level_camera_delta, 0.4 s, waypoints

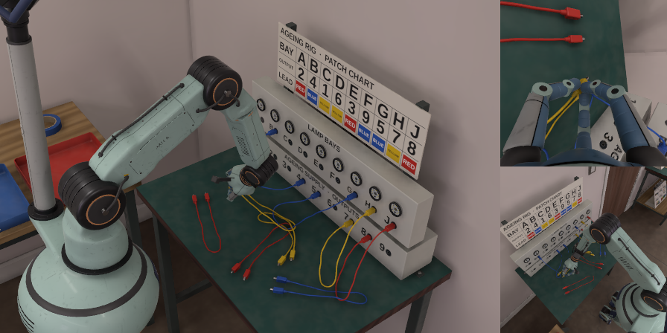R -57 1265 1477, -33 75 57, 40 -44 80, 5, tips 0 -14 145, 3 2 142, -11 8 145. Base. Camera 2090, 0 63 78, 100 0 0

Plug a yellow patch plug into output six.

R537466469504547510495t500511494i493496496m513490492
